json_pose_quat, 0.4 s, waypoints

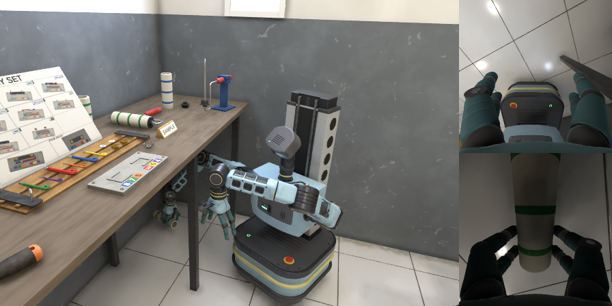R 218 -684 73, 1 -8 -100, -100 -9 -1, 49, tips 19 -33 131, 19 32 131, -19 32 131, -19 -33 131. L 453 -21 521, 0 0 -100, 0 -100 0, 112, tips 19 66 131, 19 -66 131, -19 -66 131, -19 66 131. Base. Camera 1138 678 1260, -66 -63 -40, -70 72 3
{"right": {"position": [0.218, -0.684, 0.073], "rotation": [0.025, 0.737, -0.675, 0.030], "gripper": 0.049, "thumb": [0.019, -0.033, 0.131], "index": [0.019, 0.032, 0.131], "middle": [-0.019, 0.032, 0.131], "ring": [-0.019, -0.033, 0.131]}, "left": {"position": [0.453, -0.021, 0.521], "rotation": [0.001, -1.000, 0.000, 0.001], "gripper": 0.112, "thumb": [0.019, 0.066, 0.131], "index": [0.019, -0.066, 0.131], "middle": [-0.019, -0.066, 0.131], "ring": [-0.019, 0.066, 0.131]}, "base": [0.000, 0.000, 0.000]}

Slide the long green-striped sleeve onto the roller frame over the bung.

{"right": {"position": [0.242, -0.645, 0.123], "rotation": [0.004, 0.500, -0.866, 0.005], "gripper": 0.034, "thumb": [0.019, -0.030, 0.130], "index": [0.019, 0.026, 0.130], "middle": [-0.019, 0.027, 0.130], "ring": [-0.019, -0.027, 0.130]}}
